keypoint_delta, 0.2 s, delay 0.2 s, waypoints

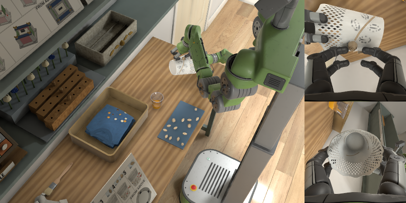R 273 1445 1433, -89 -14 -43, 33 -85 -41, 112, tips 18 -65 147, 18 63 147, -18 64 147, -18 -62 147. L 208 1375 1428, -14 94 31, -90 1 -44, 28, tips 18 22 131, 18 -22 130, -18 -22 130, -18 21 131. Base. Camera 1606, 2 78 62, 100 -3 0

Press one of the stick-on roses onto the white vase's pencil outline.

R499500500506486494496513505t499530503i501457501m501461501r501536501 L514490509495500497503499502t500500500i500500500m500500500r500499499 B500500500
